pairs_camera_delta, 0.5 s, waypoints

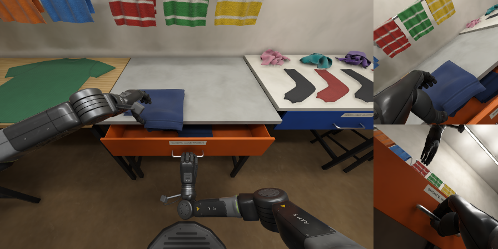R -8 150 667, 1 -50 86, -1 -86 -50, 0, tips 16 41 123, 21 50 124, 4 48 124, -12 51 121, -28 56 110. L -165 -54 540, 15 42 89, -16 90 -40, 75, tips 15 -2 124, 21 -92 125, 4 -91 125, -13 -92 121, -27 -93 108. Base. Head 0 40. Camera 642, 0 -66 -75

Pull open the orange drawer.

R: position x=-1 y=+52 z=-46 rotation rx=+0.1 ry=-0.6 rz=+0.6 thumb thumb_x=+5 thumb_y=+34 thumb_z=-20 index index_x=-2 index_y=-17 index_z=-9 middle middle_x=+0 middle_y=-7 middle_z=-4 ring ring_x=+1 ring_y=-3 ring_z=-2 little little_x=+3 little_y=-6 little_z=-3 | L: position x=+0 y=+0 z=+0 thumb thumb_x=+0 thumb_y=+0 thumb_z=+0 index index_x=+0 index_y=+0 index_z=+0 middle middle_x=+0 middle_y=+0 middle_z=+0 ring ring_x=+0 ring_y=+1 ring_z=+0 little little_x=+0 little_y=+0 little_z=+0 | base forward=+0 left=+0 turn_left=+0.0
